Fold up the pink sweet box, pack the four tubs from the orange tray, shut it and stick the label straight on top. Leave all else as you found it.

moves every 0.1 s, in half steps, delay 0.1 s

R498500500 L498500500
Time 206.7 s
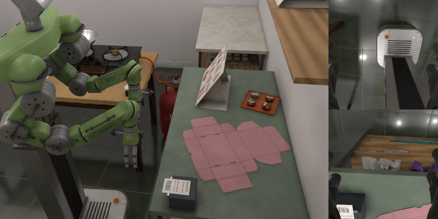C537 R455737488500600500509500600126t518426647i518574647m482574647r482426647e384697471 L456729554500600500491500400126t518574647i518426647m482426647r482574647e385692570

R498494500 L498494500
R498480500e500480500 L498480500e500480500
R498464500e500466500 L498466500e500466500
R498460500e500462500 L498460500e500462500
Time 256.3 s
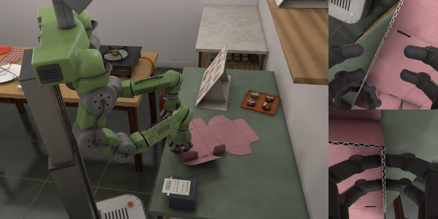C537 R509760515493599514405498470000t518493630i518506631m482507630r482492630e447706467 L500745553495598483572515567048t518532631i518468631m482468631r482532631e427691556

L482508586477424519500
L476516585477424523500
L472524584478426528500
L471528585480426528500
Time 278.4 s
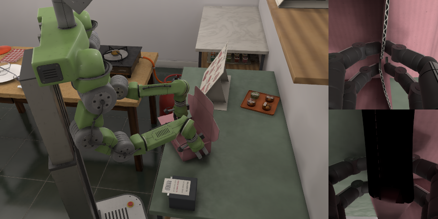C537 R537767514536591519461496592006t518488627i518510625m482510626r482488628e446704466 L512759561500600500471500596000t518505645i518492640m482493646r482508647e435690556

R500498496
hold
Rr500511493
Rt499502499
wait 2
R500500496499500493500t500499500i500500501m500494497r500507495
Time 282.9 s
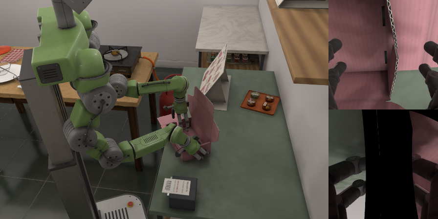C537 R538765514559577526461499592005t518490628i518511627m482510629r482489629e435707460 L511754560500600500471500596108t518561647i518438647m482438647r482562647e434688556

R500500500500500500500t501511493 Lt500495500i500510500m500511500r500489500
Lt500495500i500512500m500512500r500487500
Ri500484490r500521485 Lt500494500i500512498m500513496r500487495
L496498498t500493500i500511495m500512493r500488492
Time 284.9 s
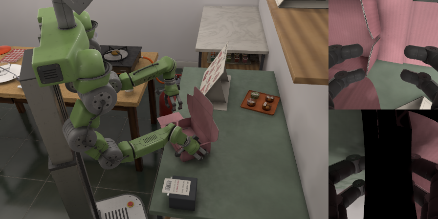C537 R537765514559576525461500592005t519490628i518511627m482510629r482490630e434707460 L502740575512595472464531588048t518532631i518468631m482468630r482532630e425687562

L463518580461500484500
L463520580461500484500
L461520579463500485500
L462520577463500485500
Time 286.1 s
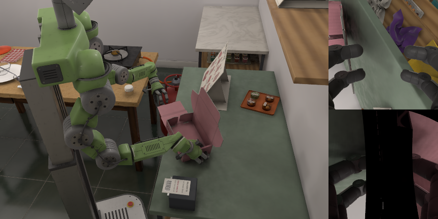C537 R538764512552573545463472589005t519490628i518511627m482510629r482490630e433707459 L488756602531557424478582553048t518532631i518468631m482468630r482532630e429691589

R495514496522502500500 L502504490
L507504479
L512504466
L518502456
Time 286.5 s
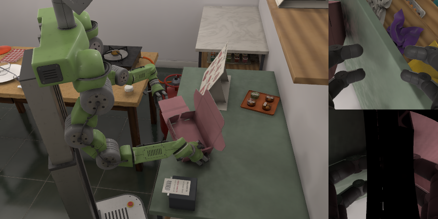C537 R538765511549570552465461585005t519490628i518511627m482510629r482490630e434708460 L489757600532557424478582553048t518532631i518468631m482468630r482532630e429692588

R493512501496502490500 L521502450
R492510503486500486500 L520502447
R491510507482500482500 L520496446
R491510507480500481500 L521488444
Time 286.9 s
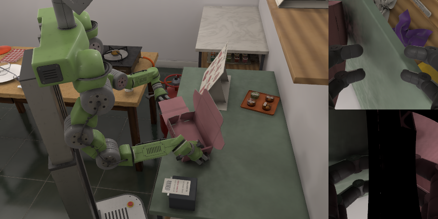C537 R538765512551573546463470588005t519490628i518511627m482510629r482489630e433708460 L494758589532558425478582553048t518532631i518468631m482468630r482532630e428694581

R491512505479500483500 L523484445
R491512505477502482500 L522480446
R492512503478502480500e486502492 L519478449498500499500e490508472
R492512503478500480500 L518476451
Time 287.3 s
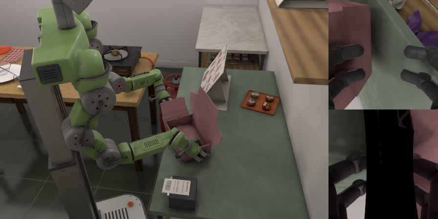C537 R537765513556576533461488592005t519490628i518511627m482510629r482489630e433707459 L499754577532558425478582553047t518532631i518469630m482468630r482532630e426695574

R493514501483502482500 L517476453494500498500
L519474454489500495500
L519476454489500495500
L519478454491500496500i500498500
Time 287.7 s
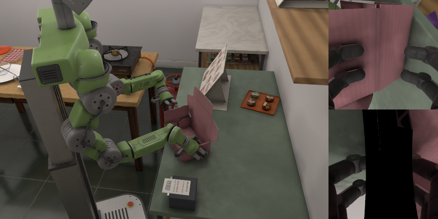C537 R537764514560576526461500592005t519490628i518511627m482510629r482490630e433707459 L503749567533553422480585549047t518532631i518469630m482468630r482532630e425695570

L518488456498500499500
L514500460507500503500
L510514470517500507500i500498501
L506526481526500511500
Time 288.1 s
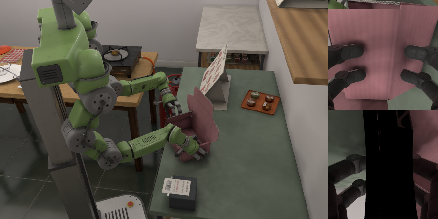C537 R537764514560576526461500592005t519490628i518511627m482510629r482490630e433707459 L507747558532555423479584551047t518532630i518469630m482469630r482532630e424695566

L503528486531498513500m500499501
L502522490533498514500
L501518492535500514500i500500501
L500520494533500514500
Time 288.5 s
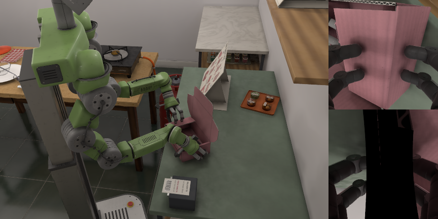C537 R537764514560576525461500592005t519490628i518511627m482510629r482490630e434707459 L507753556527573438472568568050t518532630i518466631m482467630r482532630e422695563

L502520494533498509500i500501500
L506520496533496505500i500502499
L509518499530490495500m500501501
L510516502529488486500
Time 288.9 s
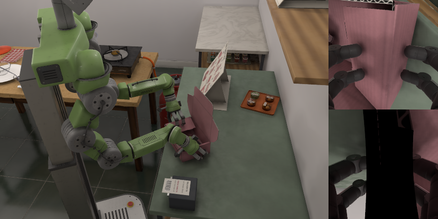C537 R537764514560576525461500592005t519490628i518511627m482510629r482490630e434707459 L508758556523588458466548581049t518532630i518467631m482468631r482532630e421695560

L512512503530488484500
L512512503531490487500i500502500
L514512503533492488500m500500499
L516514504535492488500i500503500
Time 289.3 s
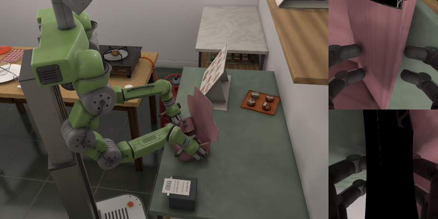C537 R537764514560576525461500592005t519490628i518511627m482510629r482490630e434707459 L511760558535592480464532587050t518532630i518467630m482468631r482532630e415698556

L516514504534494490500
L514516503534496492500
L512510503526498495500
hold
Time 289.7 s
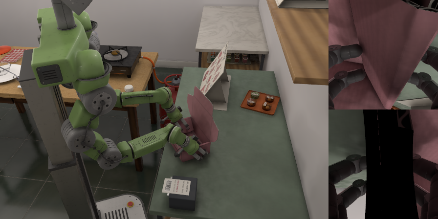C537 R537764514560576525461500592005t519490628i518511627m482510629r482490630e434707459 L515763559541591504462513592049t518532630i518467630m482468630r482532630e413700555

Li500503500
hold
Lt500499500m500501500r500499500
L501504503504500502500t500495500i500501500m500505500r500495500
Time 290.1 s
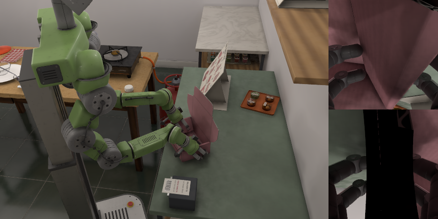C537 R537764514560576525461500592005t519490628i518511627m482510629r482490630e433707459 L515763559541591507462510592048t518532630i518468631m482468630r482532630e413700555

L505510504507500503500
L507514505509500504500t500496500m500505500r500495500
L506514507511500505500t500495500m500505500r500495500
L505508504m500505500r500495500
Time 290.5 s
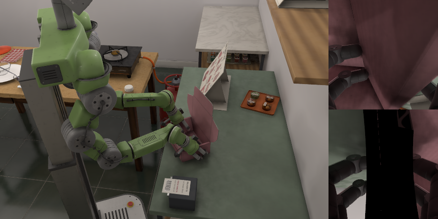C537 R537764514560576525461500592005t519490628i518511627m482510629r482490630e433707459 L516766560539591512461505592044t518527630i518468630m482473630r482527630e415700555

L501506503m500499500r500495500
L498502504t500503500r500495500
L498502504t500499499i500507498m500507498r500494498
L498502504t500492495i500518493m500518492r500485492
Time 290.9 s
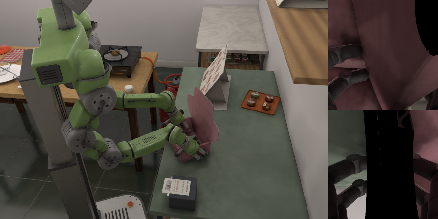C537 R537764514560576525461500592005t519490628i518511627m482510629r482490630e434707459 L516766561538591513462503592042t518526631i518468631m482473630r482522630e416701555

L498500504t500485492i500526487m500526486r500478486
L499500502498500499500t500487494i500521490m500522488r500480488
L499500502t500491496i500514494m500517491
L499498497t500489497i500510498m500514496r500479489
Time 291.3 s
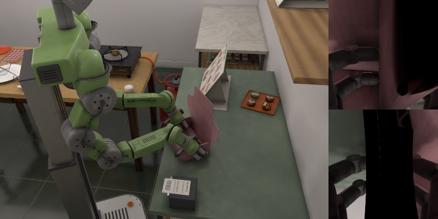C537 R537764513560576525461500592005t519490628i518511627m482510629r482489630e433707459 L516767563538591513461503592009t518516626i518491621m482491623r482514626e416701555

Lt500490497i500506501m500511498r500480490
L502496496i500507499r500480489
R497514497 Lt500490495i500508497m500512495r500480487
L501500498i500508495r500480486
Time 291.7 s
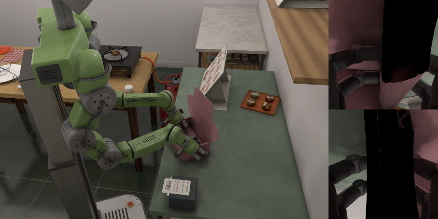C537 R537764513560576525461500592005t519490628i518511627m482510629r482489630e433707459 L516767563539591513462503592006t518513628i518492624m482491626r482512629e415701555

Li500509494r500480485
L500500500
hold
L500500500i500510493
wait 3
Li500510492m500512495
L501502503
hold
hold
L498502504506498496500t501494496i500509493m500510497r500483488
L497502507510498491500t501497498i500505496m500505500r500488492
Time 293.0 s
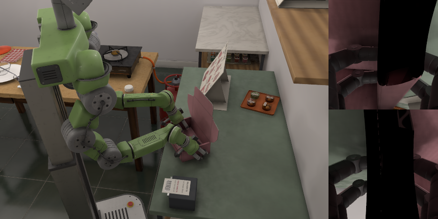C537 R537764513560576525462500592005t519490628i518511627m482510629r482490630e434707459 L516767563539591513462503592006t518513628i518491623m482490627r482512629e415701555

L495500507511500485500t501500500i500502498m500501502r500492494
L496500505511500479500t500503502i500500501m500500502r500495496
L496500505512500477500t500504502i500498502m500499501r500497497
L497500503509500478500t500503501i500494506m500502498r500500499
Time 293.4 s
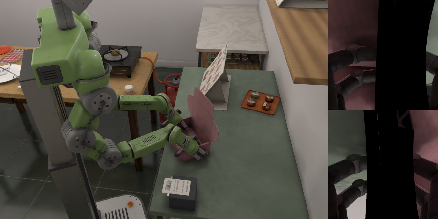C537 R537764513560576525461500592005t519490628i518511627m482510629r482490630e433707459 L516766564548585520462500592008t519513628i518489623m482488630r482510628e409702555

L496508500508500480500m500502497r500501500
L494518500508500482500t500496500i500500503m500506497r500496500
R500500500500500500500 L500500500500500500500r500496500
Li500503500m500505499
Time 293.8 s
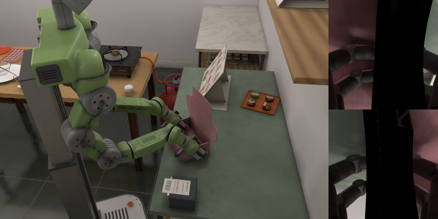C537 R537764513560575526461500592005t519490628i518511627m482510629r482490630e433707459 L517765564559577524461501592015t519515629i518484628m482488629r482511628e404704555

hold
Lr500496499
hold
hold
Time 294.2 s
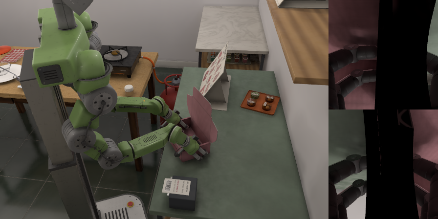C537 R537764513559577525461499592005t519490628i518511627m482510629r482489630e434707459 L516765565557579523461501592009t519512629i518487628m482488630r482510629e405703555

L496510500502500494500r500497499
R500500500 L492520499507500488500i500499500m500504498
L490522498507500488500t500501500
hold
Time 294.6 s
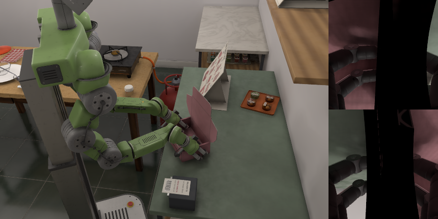C537 R537764513559576525461499592005t519490628i518511627m482510629r482489630e434707459 L517765564560576525461501592009t519512629i518487628m482488630r482510629e404704555

L488526502
Lm500503499
Lt500499500
Rt500509493i500486490m500481486r500519486 L491518501t500495498i500506497m500509495r500491495
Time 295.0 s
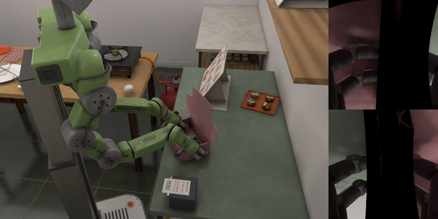C537 R537764513559576525461500592005t519490628i518511627m482510629r482490630e434707459 L517765564559577524462501592011t519513629i518486628m482489630r482511630e404704555

L493512501505500493500t500491495i500512493m500515490r500484491
R500498500t500508494i500487492m500482488r500518488 L496506500502500494500t500489494i500514492m500518488r500482489
R501498498502500494500t499508494 L499500497502500494500i500510494r500482488
R502492490502504494500t499506496i500491494m500485491r500515491 L510492491502504494500
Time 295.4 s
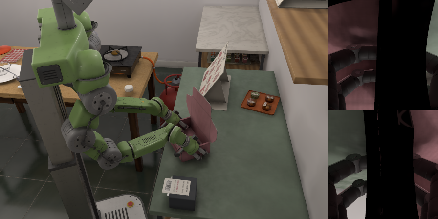C537 R537764513559576525461500592005t519490628i518511627m482510629r482489630e434707459 L516765564559578523462501592005t519511629i518490626m482489630r482510629e404704555

R505488478502510496500t499505497i500492495m500487492r500513492 L522488483502508494500i500511494
R509490467501514498500t500506496i500491494m500486491r500514491 L536488476502514496500
R510494461501518498500t500505496i500492495m500487492r500513492 L543492470501518498500
R509498456501520498500t500507495i500490493m500485490r500515490 L547496465499518497500
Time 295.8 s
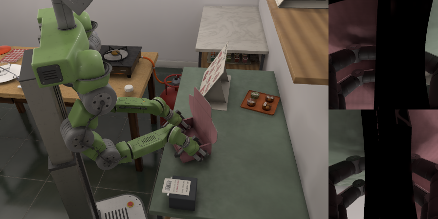C537 R538763509562575522467499594005t518490628i518511628m482510629r482490630e432706458 L521763561561577520468500595005t519510629i518489627m482489630r482510629e407704555

R510500454500522500500t500508494i500489492m500483489r500517489 L550498462499520497500
R511498453498524499500 L554496459501522498500
R512498451498524499500 L557496456500524500500
R510500450500524500500 L556498454498524499500
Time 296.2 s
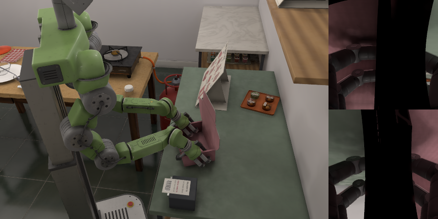C537 R541762499565575512483499599005t518490628i518511627m482510629r482489630e431706458 L532763553564576511483500599005t519510629i518490627m482489630r482510629e416704554

R509498452500524500500t501508494 L556496454498524499500
R508498454500524500500 L554496453500524500500
R509498456500524500500 L553496455498522499500
R510500461500522500500 L548498457498520499500
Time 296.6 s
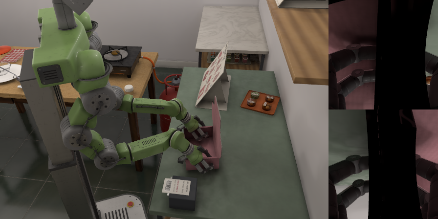C537 R544762488566575501501499600005t519490628i518511627m482510629r482489630e431706459 L545763543565576499502500600005t519510629i518490627m482489630r482510629e429703552

R508498464500520500500 L543498459500518500500
R504502469500518500500 L537500463500516500500
R504506476498516499500 L532504470498514499500
R502508484 L519508480498508499500
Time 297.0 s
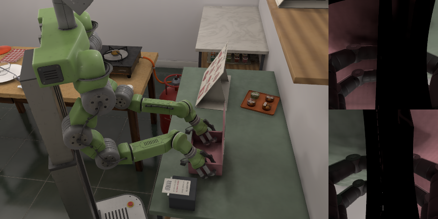C537 R546763479565575491516498599005t519490628i518511627m482510629r482489630e432706459 L555763533564576489516500599005t519510629i518490627m482489630r482510629e440700550

R500506494500504500500 L506506492
R497506501 L498504499
hold
R497504501
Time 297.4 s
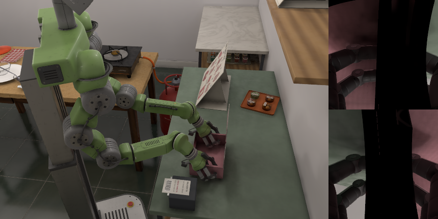C537 R547764477565575488520498598005t519490628i518511627m482510629r482489630e434707460 L558764531563577486521500598005t519510629i518490627m482489630r482510629e444699550

L496502500499500497500
hold
hold
R493502501499500497500t500507495i500490493m500485490r500515490 L493500501t499492494i500510495m500516490r500483490
R490500502498502495500t500503498i500495497m500493496r500507496 L490498502500500496500t500496497i500505498m500508496r500492496
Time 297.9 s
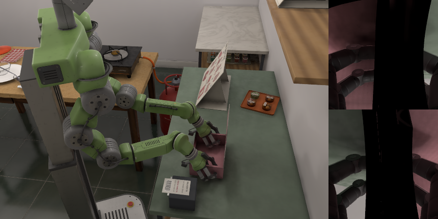C537 R547764477565575488520498598005t519490628i518511627m482510629r482489630e434707460 L558764531563577486521500598005t519510629i518490627m482490630r482510629e444699550

R490500504t500499500i500500501m500499500r500501500 L490496504499502493500t501500500i500501500m500501500r500499500
R490500504498504495500i500501500m500501500r500499500 L490496504499502493500t500501500i500499500m500499500r500501500
R493500501t500498500i500502500m500502500r500498500 L492498503500500494500t500502500i500498500m500498500r500502500
R496496500t500498500i500502500m500502500r500498500 L497494503501500498500t500502499i500498499m500498499r500502499
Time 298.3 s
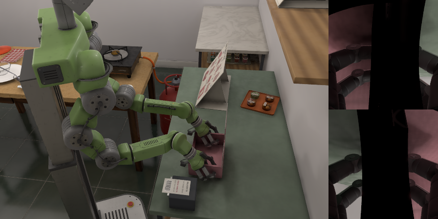C537 R545763478566574486521499598007t519489628i518512628m482511630r482489630e432707459 L557764531565575485522500598007t519512630i518489628m482489631r482511630e442700550

R496468500500500504500t500496500i500504500m500503500r500496500 L497466501502500505500t500504500i500496500m500496500r500504500
R496436500503500514500t500490502i500511501m500511500r500489500 L497436501502500512500t500510502i500489502m500490500r500510500
R484428502504500521500t500485502i500517502m500516500r500484500 L486428503504500521500t500514501i500482503m500485500r500515501
R470436505506500528500t499483504i500520509m500519504r500481504 L473436508506500528500t500517503i500480509m500482503r500518503
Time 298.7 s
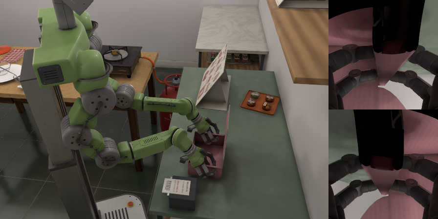C537 R545757478562577487522499598017t519484629i518516628m482516630r482484630e433705459 L556757531562578486522500598017t519517630i518484628m482484630r482516630e442698550

R462444504506500533500t499487505m500514506r500485506 L465444512507500531500t500513505i500485509m500485506r500515506
R462450502508500534500i500507505m500509505 L467448517508500534500t499508504i500493505
R478462495507500535500t500497502 L482452538508500534500
R496472488507500535500 L502458564508500534500i500500499
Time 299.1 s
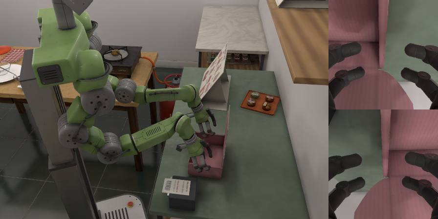C537 R537745478544589491522499598054t518466634i518535636m482535635r482465636e436699461 L549745534544590491522500598054t519534635i518464637m482466635r482534635e446690550

R504478484507500535500 L527476582507500535500
R506480485508500534500 L543494589508500534500
R506482485507500529500t500499501 L544500581507500529500t500501501
R502484486505500524500 L536502569506500522500
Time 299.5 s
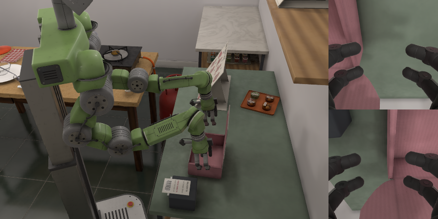C537 R536740476521598496522499598054t518465635i518535636m482536636r482464636e449693463 L554741550520598495522500597055t518535635i518464636m482464636r482536636e464677554

R498484488504500521500 L529500560506500518500
R497488492503500514500 L516498539504498510500
L505494515503498503500
hold
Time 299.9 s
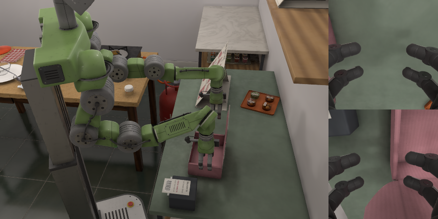C537 R537738473506600500522499598055t518464636i518535636m482536636r482464636e457688463 L561742563506600499522500598056t518536636i518464636m482464636r482536636e481664559

hold
hold
hold
hold
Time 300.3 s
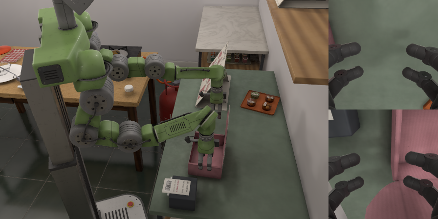C537 R537738473505600500522499598055t518464636i518535636m482536636r482464636e457688463 L561741563506600500522499598056t518536636i518464636m482464636r482536636e481664559

Re504498502 L496498500e497520501
hold
hold
hold
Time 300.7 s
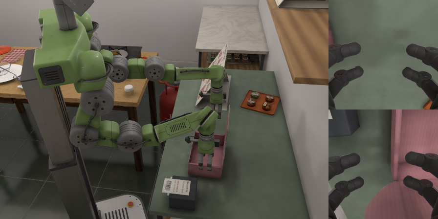C537 R537738473505600500522499598055t518464636i518535636m482536636r482464636e457688463 L560742563506600500522499598056t518536636i518464636m482464636r482536636e480667559

hold
Lt500501501i500499501m500499501r500501501
Lt500508506i500492506m500492506r500508506
Lt500520510i500479510m500479510r500521510
Lt500530509i500471509m500471509r500529509
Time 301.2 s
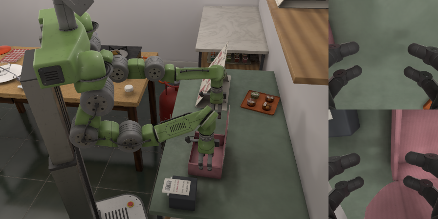C537 R537738473505600500522499598055t518464636i518535636m482536636r482464636e457687463 L561741563506600500522499598066t518541640i518459640m482459640r482541640e480667559

Lt500526505i500475505m500474505r500525505
Li500483501m500482501r500518501
Lt500508499i500491499
hold
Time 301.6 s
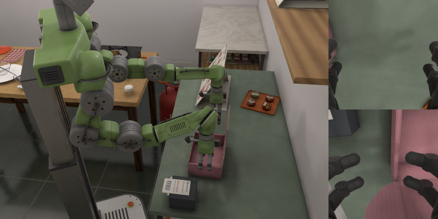C537 R537738473505600500522499598055t518464636i518535636m482536636r482464636e457687463 L560741563506600500522499598126t518571647i518429647m482428647r482572647e480667559

Li500498500
hold
Rt500499501i500501501m500501501r500499501
Rt500492506i500508506m500508506r500492506
Rt500480510i500522510m500521510r500479510
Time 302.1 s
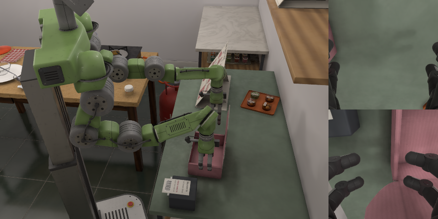C537 R537738473505600500522499598056t518464636i518536637m482536636r482464636e457687463 L561741563506600500522499598126t518574646i518425646m482426647r482574647e480667559

Rt500471510i500529510m500529510r500471510
Rt500474505i500526505m500525505r500475505
Ri500518500m500518500r500482500
Rt500491499
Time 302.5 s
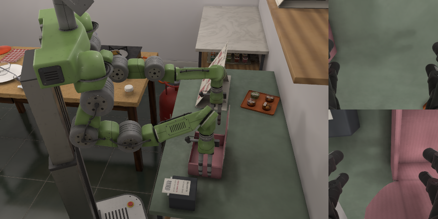C537 R537738473505600500522499598115t519435648i518565648m482565647r482434648e457687463 L561741563506600499522499598126t518574646i518425647m482426647r482574647e480667559

Rt500496499
Rm500501500r500499500
hold
hold
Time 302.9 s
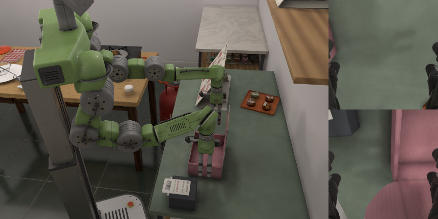C537 R537738473505600500522499598126t519426647i518574647m482574646r482426646e457687463 L561741563506600500522499598126t518574646i518425647m482426647r482574647e480667559

L495498502
B500501499
L497498503 B500501498
L496498505 B500501497
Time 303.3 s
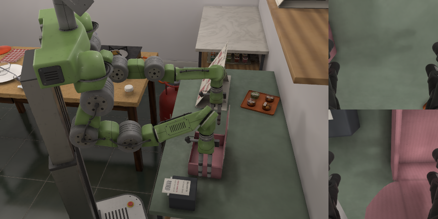C537 R537738473505600500522499597126t519426646i518574647m482574646r482426647e457687463 L560741563506600500522499598126t518574646i518425647m482426647r482574647e480667559

L495498507500498500500 B500501496
L495498507 B499502496
L494498509500498500500 B499502495
L492498510 B499503494
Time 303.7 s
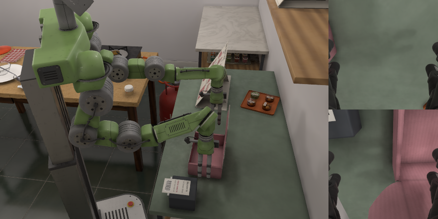C537 R536738472505600500523499597126t519426646i518574647m482574646r482426647e457687463 L561742563505600500522499598126t518574646i518425647m482426647r482574647e480667559

L492496510500498500500 B500503494
L494498510500496500500 B499503493
L495500513 B499503492
L493498512500496500500 B499504492
